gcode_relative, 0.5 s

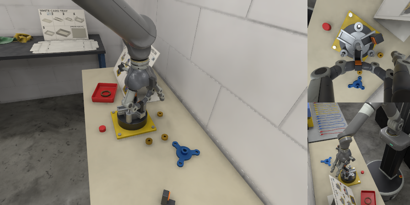R 652 30 117, 7 2 -100, 98 17 7, 12, tips 0 -20 157, 30 100 175, 0 15 160, -30 99 175. Camera 337 -386 523, 54 59 -60, 77 -64 7

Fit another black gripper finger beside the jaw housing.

G91 G1 X0.0 Y0.0 Z0.0 A0.0 B0.0 C0.0 S32.2
M100 (thumb) 0.0 -19.3 5.3
M100 (index) 0.0 15.3 -9.6
M100 (middle) 0.0 26.5 9.2
M100 (ring) 0.0 15.2 -10.1
